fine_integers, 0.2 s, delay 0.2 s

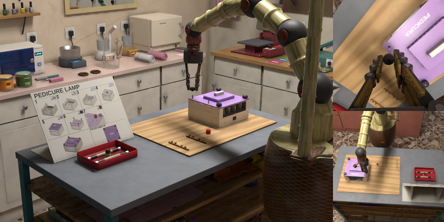R 737 -180 184, 1 0 -100, -76 -65 -1, 25. Base. Camera -692 1731 844, 61 -73 -31, -77 -64 0
73666,-17962,18360,-28474,13224,-141,2496,0,0,0

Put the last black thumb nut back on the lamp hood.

73461,-18164,17961,-28764,12633,-100,1910,-1,4,-1
